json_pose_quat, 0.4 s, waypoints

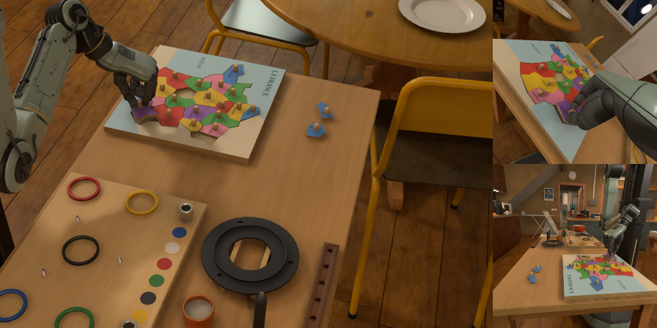R 185 348 53, 3 0 -100, 94 35 3, 0, tips 20 42 148, 22 68 150, 8 54 76, -14 52 67. Base. Camera 715 -781 1019, -17 71 -68, 96 27 4
{"arm": {"position": [0.185, 0.348, 0.053], "rotation": [0.011, 0.571, 0.821, 0.009], "gripper": 0.000, "thumb": [0.020, 0.042, 0.148], "index": [0.022, 0.068, 0.150], "middle": [0.008, 0.054, 0.076], "ring": [-0.014, 0.052, 0.067]}, "base": [0.000, 0.000, 0.000]}

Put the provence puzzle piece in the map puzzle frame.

{"arm": {"position": [0.186, 0.348, 0.051], "rotation": [0.010, 0.574, 0.819, 0.004], "thumb": [0.021, 0.051, 0.146], "index": [0.024, 0.060, 0.147]}}
